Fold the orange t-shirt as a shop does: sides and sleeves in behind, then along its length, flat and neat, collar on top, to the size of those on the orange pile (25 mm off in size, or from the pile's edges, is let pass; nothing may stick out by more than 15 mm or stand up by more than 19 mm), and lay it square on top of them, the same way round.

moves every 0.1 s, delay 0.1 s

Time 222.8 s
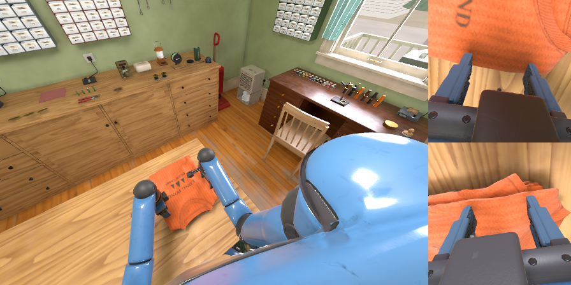C548 R490695351500600500559500419069e529656285 L438695315506600504558500419070e442656237 E471549

R477495529 L482495533
R476497531 L481496534
R476499530 L481498533500499499500
R477500528 L483499531
R479500526 L484500529501500500500
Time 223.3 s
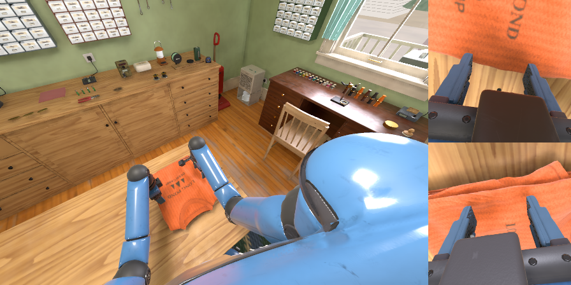C549 R479691365501600499559499419069e520650300 L430691331507600505558500419070e438650252 E471549

R480500524 L485500528
R481500524 L485500527501500500500
R483501522 L486501524
R484502519 L488502522
R486502516 L490501519
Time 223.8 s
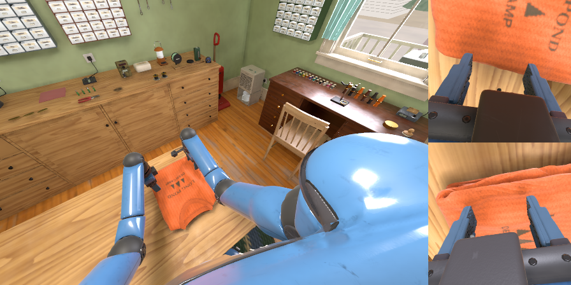C548 R469691378501600499559499419069e511641313 L421691346508600506558500419070e433643266 E471549

R489501513 L492501514501500499500
R494501508 L495501509
L499501504500500500500
L500502501
hold
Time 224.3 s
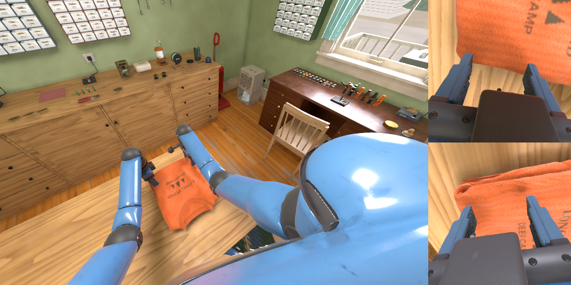C548 R464691383500600499559499419069e507636318 L418690352509599506558500419070e431638272 E471549

hold
hold
R499503502
L500503503
hold
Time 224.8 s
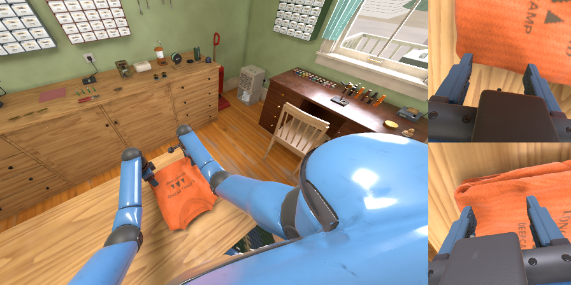C548 R464691383500600500559500419069e507636318 L418691351509599506558500419070e431638272 E471549

R499502502
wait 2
R499505502 L499504501
R500508502 L499507501
R500510501 L499511501
R499512501 L500512502
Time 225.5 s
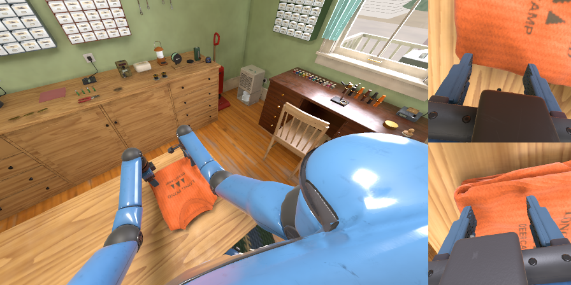C548 R464692383500600500559500419069e507636318 L418692352509599506558500419070e431638272 E471549

R499514502 L500514502
R499515502 L499515502
R499515502 L499515501
R499515501 L500514501
R499514501 L500514502
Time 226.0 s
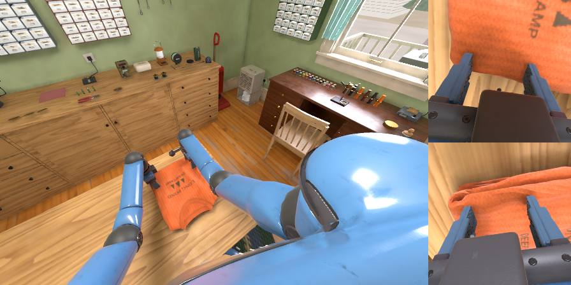C548 R464699383500600500559499419069e507636318 L418698352509599506558500419070e431638272 E471549

R499513502 L500513502
R499511502 L499510502
R499509502 L499509501
R498506501 L499506501
R497504500 L498504500
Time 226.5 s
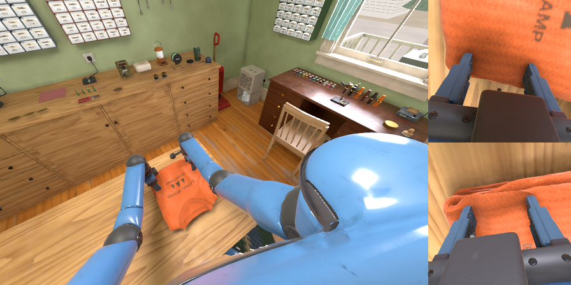C548 R464704383500600500559499419069e506635318 L418704352509599506558500419070e431638272 E471549

R497503499 L497503500
R497503499 L497503499
R496504499 L497503499
R496503499 L496503499
R496503499 L496503499
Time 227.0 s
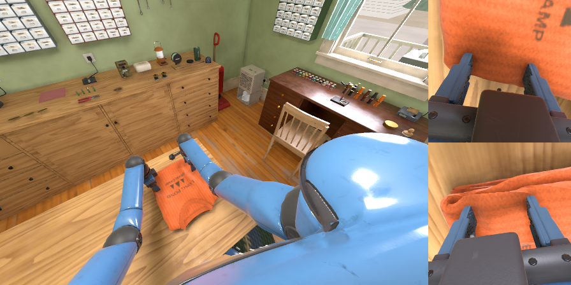C548 R463704382500600500559500419069e506636318 L416704350509599506558500419070e431639271 E471549

R496503499 L496503499
R496503499 L497502499
R497503500 L498502500
hold
R499503501 L499503501
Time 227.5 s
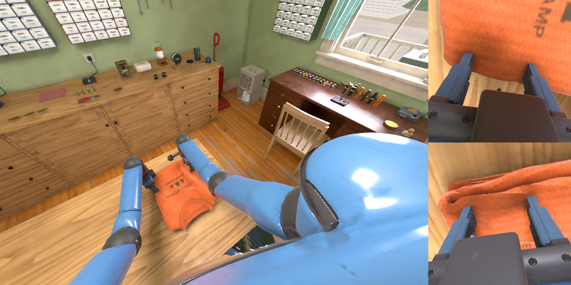C548 R461704380500600500559500419069e505636317 L415704349509599506558500419070e430640270 E471549

hold
hold
L499502502
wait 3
R500503503
R501503504
R502503505 L500503503
R503503506
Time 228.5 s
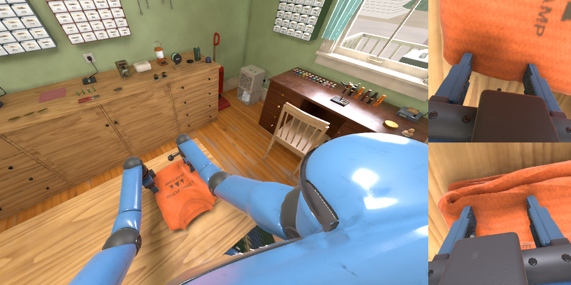C548 R462704381500600500559500419069e506636317 L415704349509599506558500419070e430640270 E471549

R503503506 L500502503
R503503506
R501504504 L500503502
R500505503 L500505502
R499505502
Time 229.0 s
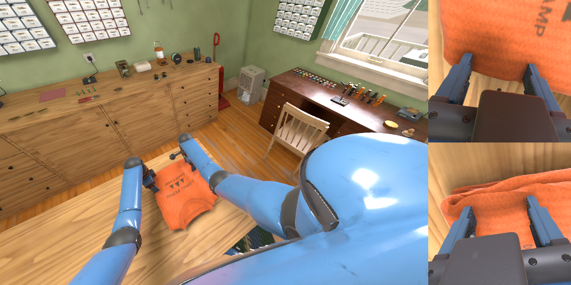C548 R463704382500600500559500419069e506635318 L415704349509599506558500419070e430639270 E471549

L499504503
R500502502 L500502503
R500499503 L500498502
R500496503 L500495502
R499493502 L499493502
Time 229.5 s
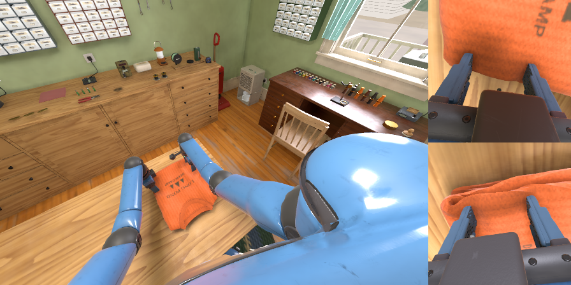C548 R463704382500600500559500419069e506635318 L415704349509599506558500419070e430639270 E471549

R499491501 L499491501
R499490501 L500490501
R500491501 L500491501
R501492502 L499492500
R507493501 L498494496
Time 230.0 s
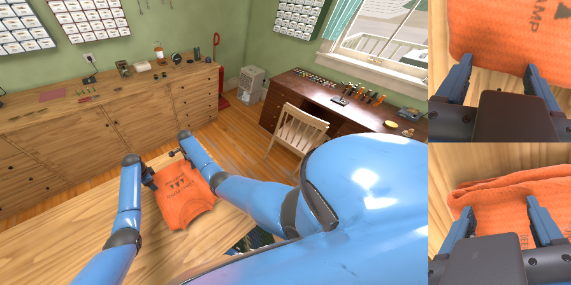C548 R463698382500600500559500419069e507636317 L415698349509599507558500419070e430640270 E471549

R513494500 L497494490
R522495498 L495495482499500501500
R530495496 L494495476
R533498492 L496497474
R532500490 L498499474499500501500
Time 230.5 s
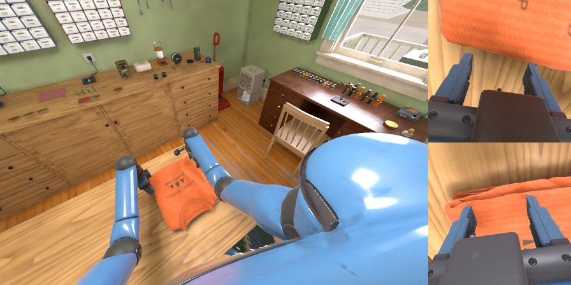C549 R473693380500600500559500419069e513641313 L413693341508600506558500419070e431644262 E471549

R529501486 L500501474
R527502484 L501503476
R527503481 L503503477
R526504479 L504503477
R525504478 L505503477499500501500
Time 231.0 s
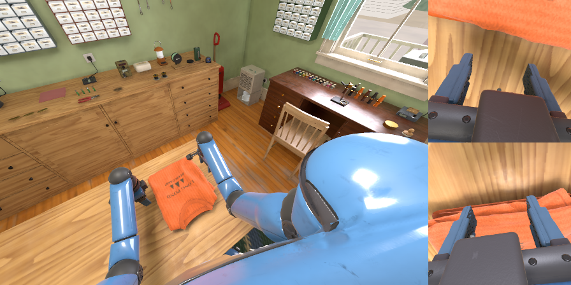C548 R490693372500600500559500419069e523650302 L414693326507600506558501419070e434651250 E471549

R523504479 L506503479
R520504480 L506503481
R518504482 L506503484
R515505484 L505504486
R512505487 L504504489
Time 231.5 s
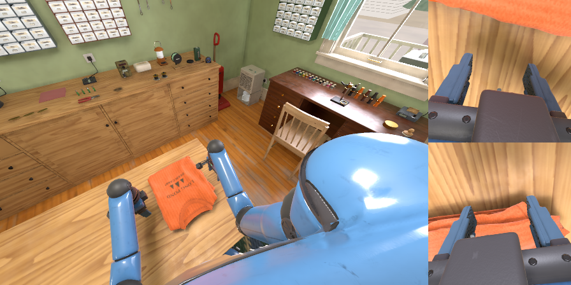C548 R502694359500600500559500419069e531655289 L417693314506600505559501419070e437655239 E471549

R507503493 L502502495
hold
hold
hold
R499505501500501500491
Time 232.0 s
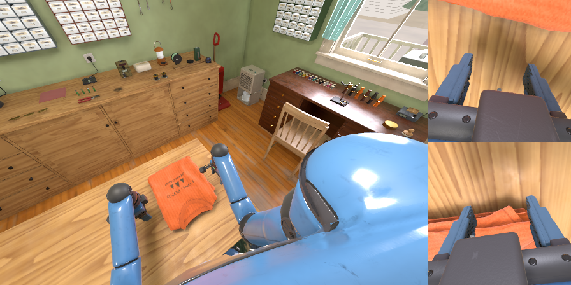C548 R505694355500600500559500419069e533656285 L418694311506600505558501419070e438656236 E471549

R500508500500500500477 L500502501
R500511499
R500513499500500500461
R500515498
R499516499500500500478
